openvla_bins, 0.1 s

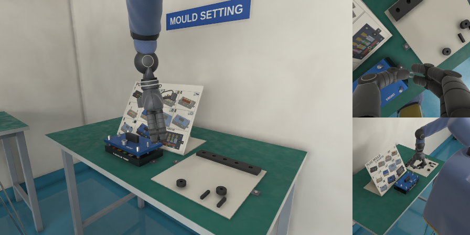R -61 78 704, 13 97 22, 16 20 -97, 4, tips 0 -15 159, 15 9 159, -15 15 161. Base. Camera 1136, -1 -97 -26

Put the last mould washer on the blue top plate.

119 124 139 130 119 131 0 128 128 128 128 128 128 128 128 128 128 128 128
